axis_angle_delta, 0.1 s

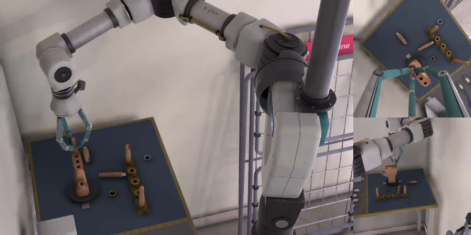R 585 -226 180, -2 -1 -100, -62 79 0, 9, tips 0 -11 199, 10 5 199, -8 5 198. Base. Camera 202 904 1357, 5 -73 -68, -100 -7 0

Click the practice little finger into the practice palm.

position: 0.0 -0.1 0.4; rotation: 0.06 0.99 -0.14 0.2; gripper: 0.0; thumb: 0.0 1.0 -0.3; index: -1.5 -0.7 -0.5; middle: 1.3 -0.7 -0.5
base: 0.0 0.0 0.0
